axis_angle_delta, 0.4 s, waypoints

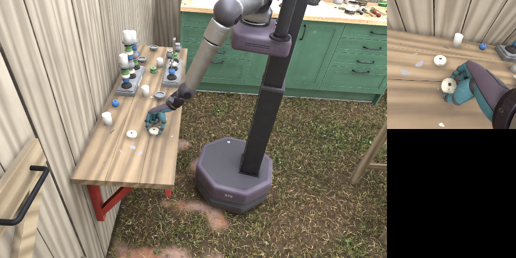R 399 474 816, 4 40 -91, 99 -11 -1, 27, tips 15 16 124, 15 74 126, 6 43 74, -10 40 66, -21 40 59. Base. Camera 32 1362 1625, 16 -75 -64, -97 -25 6

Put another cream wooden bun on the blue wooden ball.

position: 0.0 -4.1 3.0; rotation: 0.55 -0.19 -0.81 0.5; gripper: 1.1; thumb: 0.1 1.6 -0.2; index: 0.1 -1.6 -0.3; middle: 0.0 0.0 -0.5; ring: 0.0 0.0 -0.5; little: 0.1 0.1 -0.4
